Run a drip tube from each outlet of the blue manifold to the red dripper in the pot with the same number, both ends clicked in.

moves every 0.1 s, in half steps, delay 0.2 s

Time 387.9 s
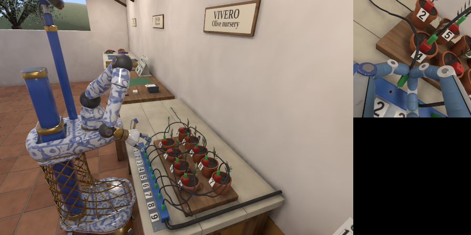C527 R466647462575552542549500413002t500486633i501502633m491506632e436545474

hold
hold
hold
R493508508t500512492i485491486m512493490
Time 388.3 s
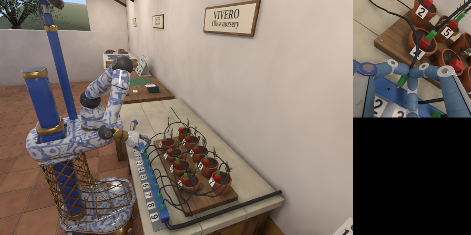C527 R466647461575552542549500413002t500486633i501502633m491506632e436545473

R486516514t500516488i480488479m517490484
R488520510t500517488m518489484
R492520505i479487478m518489483
R497520501
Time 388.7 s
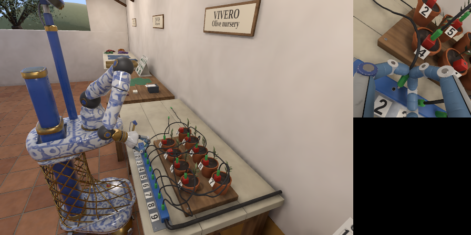C527 R463650463575552541549500413002t500486633i501502633m491506632e437547472

R500520500
R499514497
R495510496
R491506495t500519486i477486475m520488480
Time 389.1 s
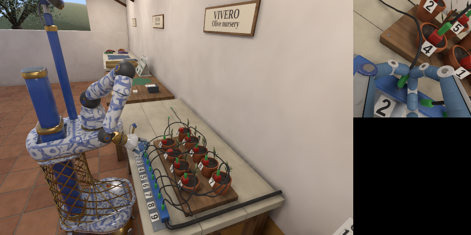C527 R463654463575551542549500413002t500486633i501502633m492506632e439551470

R487504491t500520484i475485471m522486477
R483504489t500522482i474484468m524485474
R482506486
R480510486
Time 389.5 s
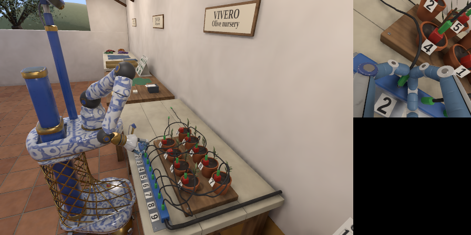C527 R462654462575551542549500413001t500487633i502502633m492506632e439551469

R481514488
R485522490
R490526492t500522482
R493526495
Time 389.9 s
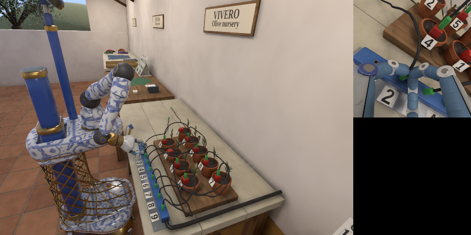C527 R459654460575550542549500413000t500487633i501500632m493505631e438553466

R494524500
R497524501
R502524501
R499524497
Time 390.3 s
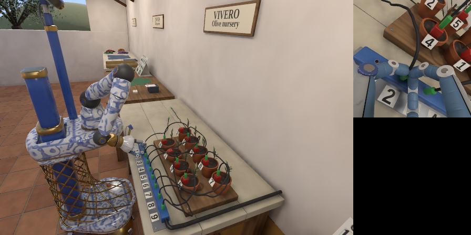C527 R459654461575551542548500412000t500487633i502501632m493506631e439553466

R498524495
hold
hold
hold
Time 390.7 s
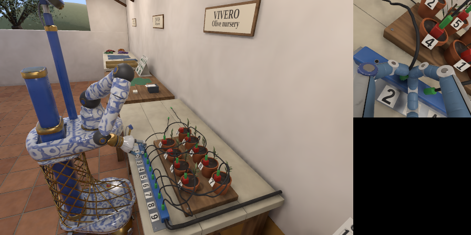C527 R459654461575551542549500413000t500487633i502501632m493505631e438553466

hold
hold
R498506495
R498490495e498490510
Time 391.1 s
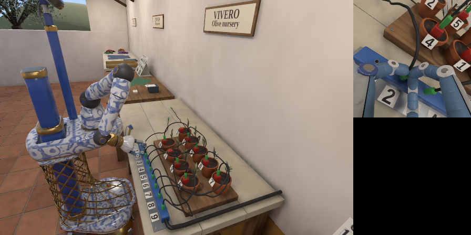C527 R459654461575551542549500413000t500487633i502501632m493505631e439553466

R497488497e499494508
Rt500520483i475487470
Rm524487474
Rt500521482
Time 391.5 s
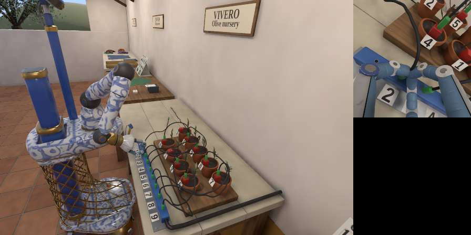C527 R459653460575552541548500413000t500489632i501500632m492505632e438551467

hold
hold
hold
hold
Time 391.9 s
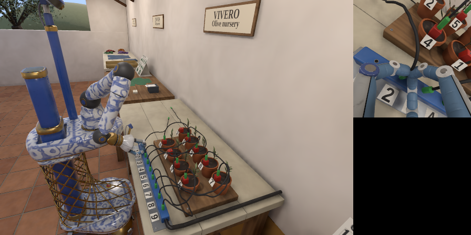C527 R459653460575552541549500413000t500489633i501500632m492505632e438551467

hold
R498506499
R498512499
R498508499t500514488i484491480m517490482
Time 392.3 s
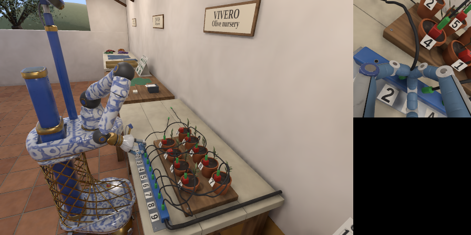C527 R459653460575551542549500413000t500489633i501500632m493505632e438552467

R498502499t500500496i503502495m501499495
R498500499t500490501i518510501m489506501
R495496496t500488502i520511501m488506502
R486488492t500489501i520511502
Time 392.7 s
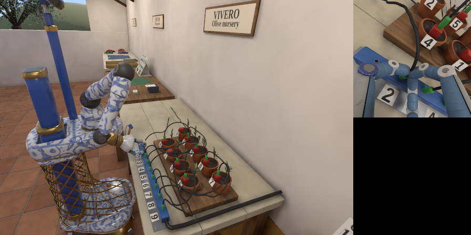C527 R459653460575552542549500413006t500485632i505504630m490506630e438552467

R478480490t500496500i508505501
R475468488t500500499i502501501
R478456491502498501500
R490436505501494503500t500501500i499499500
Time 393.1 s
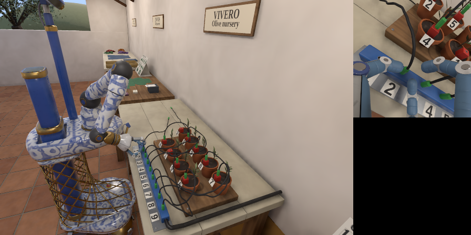C527 R454649458575552541548500412032t500476633i521513632m481511632e435548466

R505422521500486506500
R516432547497474514500
R525452570497458520500i499500500
R532476585492438527500e490476582
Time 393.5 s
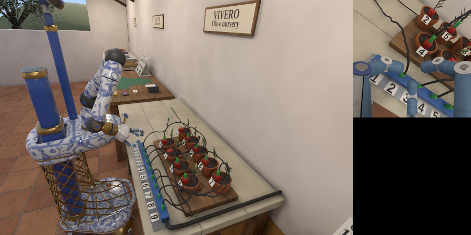C527 R454634463567556549558502418031t500477633i521512633m480511633e425533479

R535496593486424531500
R537504598480418531500
R535504597475416527500
R534506597469416518500
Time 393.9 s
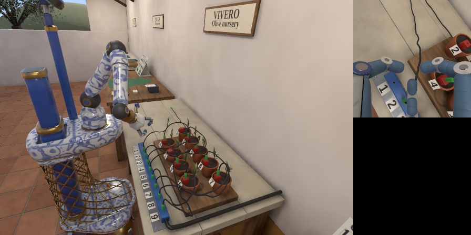C527 R460632484519573566590513459030t500477633i520512633m480511633e425530497

R532506596469418509500e507516588
R529504597467420502500
R528506599468420494500
R528506599471422487500
